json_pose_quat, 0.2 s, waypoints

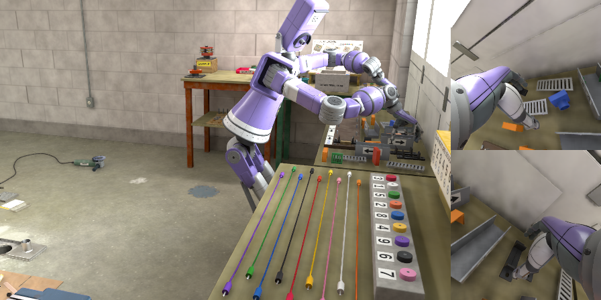R 622 -118 960, 0 0 -100, 100 7 0, 83, tips 15 -2 125, 24 95 126, 7 96 125, -10 40 66. L 561 277 1033, 0 0 -100, -88 -48 0, 83, tips 15 2 124, 24 -95 125, 6 -96 125, -10 -40 66. Base. Camera 398 -2095 1499, -27 91 -31, 96 29 0
{"right": {"position": [0.622, -0.118, 0.960], "rotation": [0.001, -0.681, -0.732, 0.000], "gripper": 0.083, "thumb": [0.015, -0.002, 0.125], "index": [0.024, 0.095, 0.126], "middle": [0.007, 0.096, 0.125], "ring": [-0.010, 0.040, 0.066]}, "left": {"position": [0.561, 0.277, 1.033], "rotation": [0.001, 0.859, -0.511, 0.001], "gripper": 0.083, "thumb": [0.015, 0.002, 0.124], "index": [0.024, -0.095, 0.125], "middle": [0.006, -0.096, 0.125], "ring": [-0.010, -0.040, 0.066]}, "base": [0.000, 0.000, 0.000]}

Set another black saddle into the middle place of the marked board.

{"right": {"position": [0.622, -0.118, 0.952], "gripper": 0.082}, "left": {"position": [0.561, 0.278, 1.033], "index": [0.024, -0.096, 0.125], "middle": [0.006, -0.095, 0.125]}}
